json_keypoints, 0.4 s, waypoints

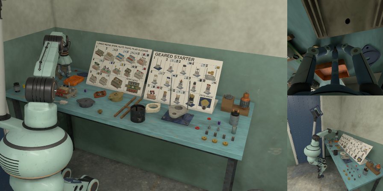R 557 364 18, 0 0 -100, 66 -75 0, 8, tips 0 -12 146, 11 6 146, -10 6 146. Base. Camera -903 -927 783, 81 38 -44, 43 -90 1
{"arm": {"points": [557.4, 364.4, 138.1, 547.7, 374.3, 18.1, 566.3, 353.4, 18.1], "thumb": [0.0, -12.2, 145.9], "index": [11.0, 6.0, 146.3], "middle": [-9.9, 5.6, 146.2]}, "base": [0.0, 0.0, 0.000]}

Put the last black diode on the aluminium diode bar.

{"arm": {"points": [521.8, 329.4, 173.2, 515.1, 336.6, 53.2, 528.0, 321.3, 53.2], "thumb": [0.0, -5.3, 142.7], "index": [1.6, 1.5, 141.1], "middle": [-0.8, 0.2, 140.4]}, "base": [0.0, -0.1, 0.000]}
